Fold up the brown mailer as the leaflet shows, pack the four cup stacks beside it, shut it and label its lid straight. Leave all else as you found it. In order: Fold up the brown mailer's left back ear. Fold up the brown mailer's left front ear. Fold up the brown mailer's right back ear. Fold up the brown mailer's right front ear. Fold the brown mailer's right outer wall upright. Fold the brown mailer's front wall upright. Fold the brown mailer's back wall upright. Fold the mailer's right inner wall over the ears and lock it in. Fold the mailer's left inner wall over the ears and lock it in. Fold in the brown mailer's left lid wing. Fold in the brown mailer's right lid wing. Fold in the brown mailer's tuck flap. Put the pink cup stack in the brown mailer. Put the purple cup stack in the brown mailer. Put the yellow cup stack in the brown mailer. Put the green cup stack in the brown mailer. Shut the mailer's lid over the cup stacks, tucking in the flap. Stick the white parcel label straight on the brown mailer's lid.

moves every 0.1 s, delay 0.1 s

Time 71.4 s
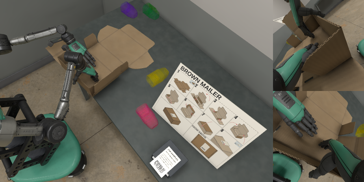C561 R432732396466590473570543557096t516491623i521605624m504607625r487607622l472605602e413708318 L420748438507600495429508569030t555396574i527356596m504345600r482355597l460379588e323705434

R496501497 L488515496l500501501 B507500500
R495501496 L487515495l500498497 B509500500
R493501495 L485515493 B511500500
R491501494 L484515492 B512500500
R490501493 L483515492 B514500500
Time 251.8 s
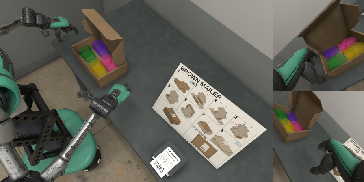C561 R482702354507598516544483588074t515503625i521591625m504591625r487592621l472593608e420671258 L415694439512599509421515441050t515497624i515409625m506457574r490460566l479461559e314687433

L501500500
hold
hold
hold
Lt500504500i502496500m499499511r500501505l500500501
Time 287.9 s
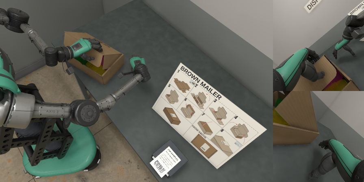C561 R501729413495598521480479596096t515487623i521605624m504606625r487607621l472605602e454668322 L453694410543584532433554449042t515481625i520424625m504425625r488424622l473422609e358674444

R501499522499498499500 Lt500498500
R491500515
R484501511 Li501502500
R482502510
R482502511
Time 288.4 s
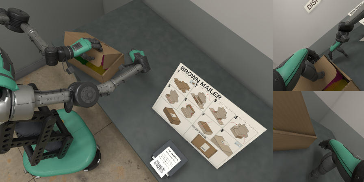C561 R499729423496598520477480595096t515487623i521605624m504606625r487607621l472605602e453662337 L453693410543584532433554449042t515481625i521424625m504425625r488424622l473422609e358674444

R482502511
R482501512
R482501511 Lt500499499
R484500508
R488500501
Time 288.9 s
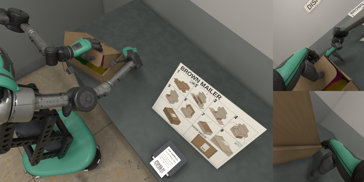C561 R489730429496598520477480595096t515487623i521605624m504606625r487607621l472605602e451667334 L453693410543584532433553449042t515482624i521424625m504425625r488424622l473422609e358674445

R493500496
R495500493501500501500
R495500493
R495500493
R495500494i501500500
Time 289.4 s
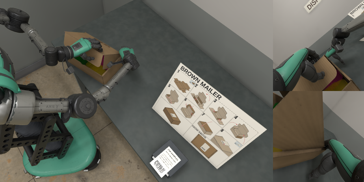C561 R486730427495598521477479595096t515487623i520606624m504606625r487607621l472605602e450670329 L453693410543585532433553449043t515482624i521425625m504425625r488424622l473422609e358674445

Li499502500
Lt500497500
Li499501500
hold
Ri503499500 Li500500501
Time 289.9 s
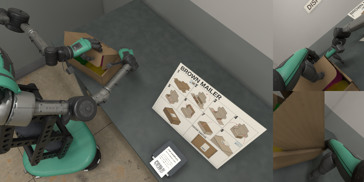C561 R485730426495598520478479595096t515487623i520607624m504606625r487607621l472605602e450671326 L453693410543585532433553449043t514483624i520426625m504425625r488424622l473422609e358674445

hold
Ri503498500 Lt501496501i501500500
Ri502496501
Ri501494502 Li501500499
Ri501493503 Lt501497500
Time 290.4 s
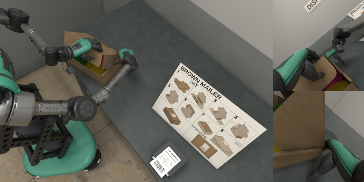C561 R485730426495598520478479595096t515487623i521604624m504606625r487607621l472605602e450671326 L453693410543585532433553449042t514482625i521425626m504425625r488424622l473422609e358674445

Ri501492503
Ri501492502
Ri501494501 Lt501498499
Li499500500
hold
Ri501497501
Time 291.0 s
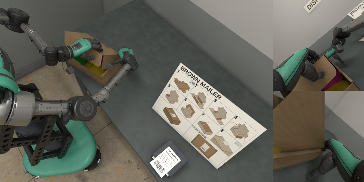C561 R485730426495598521478479595096t515487623i521597626m504606625r487607621l472605602e450671326 L453693410543585532433553449041t515481624i521425625m504425625r488424622l473422609e358674445

Lt501499500
Ri501496501
hold
Ri501495501 Lt501500500
Li500500501
Ri500496501
hold
Li500500499
R500502498
Lt500499500
L501501501501499500500t499500500
L501502501501495499500
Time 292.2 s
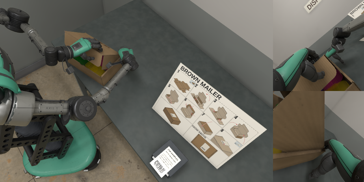C561 R485729426495598521478479595096t515488623i520596626m504606625r487607621l472605602e450671326 L453693410543585532433553449042t516482624i521424625m504425625r488424622l473422609e358674445

L500502501501492499500
Ri501497501 L500502500501491499500e511503490
L500502500502490499500
L500502501502490499500
L500502501501491500500
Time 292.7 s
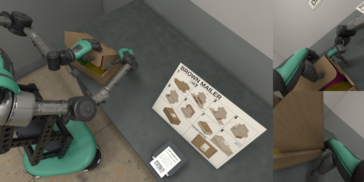C561 R485729426495598521478479595096t515488623i520597627m504606625r487607621l472605602e450671326 L453694410539583539442555440043t515482624i521424625m504425625r488424622l473422609e362675440

L500502501501491499500
Ri501497500 L499503500502492499500
L499504499503495498500
L499505498504498498500
Ri501499501 L498507498504499498500
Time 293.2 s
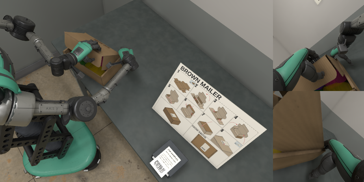C561 R485729426495598521478479595096t515488623i521596626m504606625r487607621l472605602e450671326 L452695410535581546451558435042t514482624i521424625m504425625r488424622l473422609e365677435

L498507498503499497500t501500501
Ri501497501 L498507499503499497500
L498507499504500498500
Ri501496501 L498506498504500498500
L498507498504500497500e496505495
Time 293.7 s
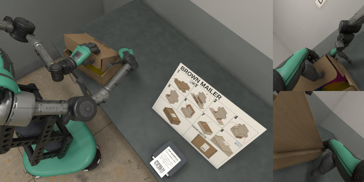C561 R485729426495598521478479595096t515488623i521596626m504606625r487607621l472605602e450671326 L451698409538577551454564439042t515481625i521424625m504425625r488424622l473422609e365678433

L498507498504500497500e495506494
Ri501497500 L499507498504500497500t501501500e496505495
Ri501497500 L499507498503500498500t500502500e497505495
Ri501498500 L499507498503500498500
L498508498504500498500
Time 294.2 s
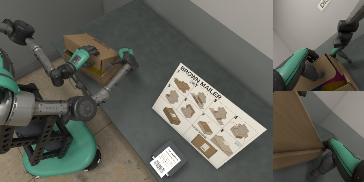C561 R485730426495598521478479595096t515488623i521596626m504606625r487607621l472605602e450671326 L450700408541572556457569442043t515481625i521423625m504423625r488424622l473422609e363681431

L498509498504500498500t500502500i501502501
R500500500500500500500i501498501 L501499501498500501500i501504501
L501498502496500503500i501506500m500505499
Ri501497501 Lt500502499m500506499r500503499
Ri500496501 Li500504499
